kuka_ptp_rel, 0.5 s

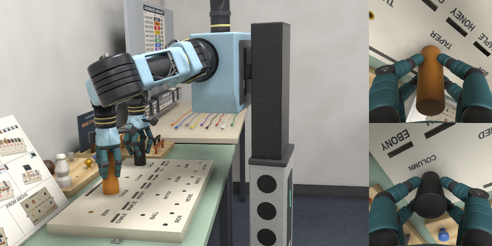R joints 86 17 -104 107 -98 77 -164, 358 8 880, -1 0 -100, 24 97 0, 27, tips 19 -21 131, 19 22 131, -19 21 131, -19 -21 131. L joints 64 84 -84 139 -107 79 -169, 312 274 892, 0 0 -100, -70 71 0, 19, tips 19 17 130, 19 -18 131, -19 -17 131, -19 17 130. Torso joints 711. Base. Camera -294 1182 1238, 37 -91 -19, -93 -37 -4

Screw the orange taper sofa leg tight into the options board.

R: PTP_REL {A1 -0.56, A2 0.17, A3 0.52, A4 -0.15, A5 -0.28, A6 0.42, A7 12.46}
R: GRIP(7.3)
R: SET_thumb({thumb_x 0.2, thumb_y 6.8, thumb_z -2.4})
R: SET_index({index_x 0.0, index_y -11.9, index_z -4.6})
R: SET_middle({middle_x 0.0, middle_y -11.2, middle_z -4.5})
R: SET_ring({ring_x 0.0, ring_y 10.9, ring_z -4.7})
L: PTP_REL {A1 -1.62, A2 0.18, A3 1.44, A4 0.06, A5 -0.17, A6 -0.09, A7 35.28}
L: GRIP(28.6)
L: SET_thumb({thumb_x 1.2, thumb_y 13.2, thumb_z 3.2})
L: SET_index({index_x -1.0, index_y -19.0, index_z 5.1})
L: SET_middle({middle_x -1.0, middle_y -18.1, middle_z 5.1})
L: SET_ring({ring_x -1.0, ring_y 18.3, ring_z 5.0})
